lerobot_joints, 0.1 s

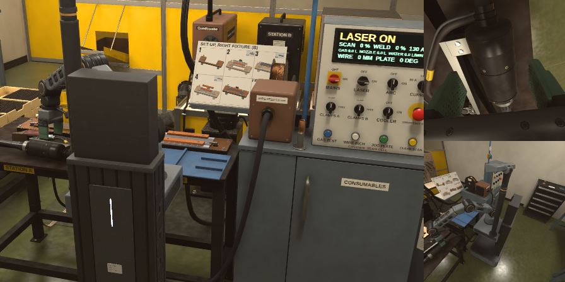R joints -58 53 67 7 63 -28, 345 496 112, -12 1 -99, -98 13 12, 82. Torso joints 413. Base. Camera -1409 -529 870, 91 18 -37, 21 -98 2
{"j1.pos": -58.1, "j2.pos": 53.2, "j3.pos": 66.9, "j4.pos": 7.1, "j5.pos": 63.2, "j6.pos": -27.9, "grip.pos": 88, "t1.pos": 413.3, "forward.pos": 0.0, "left.pos": 0.0, "turn_left.pos": 0.0}

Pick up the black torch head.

{"j1.pos": -58.8, "j2.pos": 57.8, "j3.pos": 64.6, "j4.pos": 6.8, "j5.pos": 60.5, "j6.pos": -27.3, "grip.pos": 88, "t1.pos": 413.4, "forward.pos": 0.0, "left.pos": 0.0, "turn_left.pos": 0.0}
